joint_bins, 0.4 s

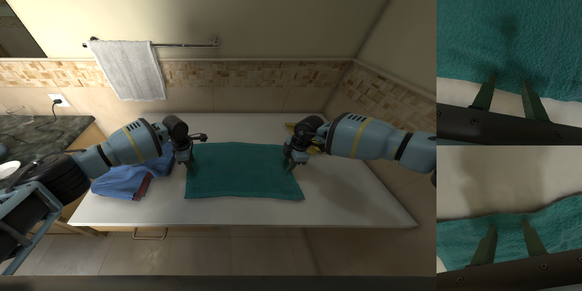R joints 111 42 -107 78 -89 69 -54, 575 -304 809, 0 1 -100, -100 -1 0, 39. L joints 94 24 -79 75 76 -81 -41, 579 120 810, 1 -13 -99, -100 -1 -1, 40. Torso joints 420. Base. Head 0 46. Camera 188 0 1329, 70 0 -72, 0 -100 0

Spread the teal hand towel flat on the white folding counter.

125 127 128 125 127 125 127 91 126 127 127 125 126 130 127 93 128 128 128 128 128 128
